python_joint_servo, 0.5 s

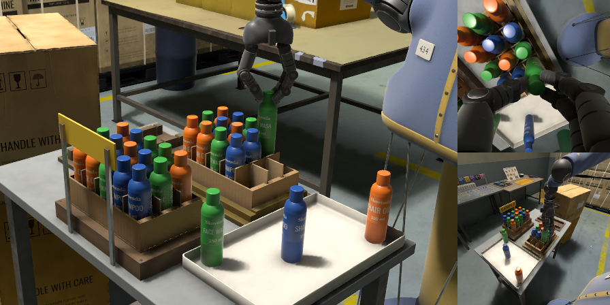R joints 135 31 -118 128 -64 30 22, 573 -107 256, -3 1 -100, -94 33 3, 15, tips 0 -18 176, 15 19 178, -15 20 178. Torso joints 606. Base. Camera 1288 1064 706, -43 -81 -40, -89 46 3
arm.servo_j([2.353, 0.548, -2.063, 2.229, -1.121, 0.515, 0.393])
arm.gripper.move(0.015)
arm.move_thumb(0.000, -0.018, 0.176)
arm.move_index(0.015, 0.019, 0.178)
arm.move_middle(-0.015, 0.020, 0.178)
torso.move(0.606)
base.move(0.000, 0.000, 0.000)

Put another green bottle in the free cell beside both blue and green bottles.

arm.servo_j([2.258, 0.534, -2.112, 2.261, -1.068, 0.368, 0.412])
arm.gripper.move(0.001)
arm.move_thumb(0.000, -0.009, 0.173)
arm.move_index(0.015, 0.012, 0.176)
arm.move_middle(-0.015, 0.011, 0.175)
